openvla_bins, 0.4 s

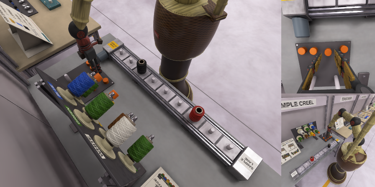R -272 -147 961, 3 50 87, 66 64 -39, 48. Base. Camera 820, -2 -50 -86

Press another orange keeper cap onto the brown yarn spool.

127 129 129 128 128 128 94 128 128 128
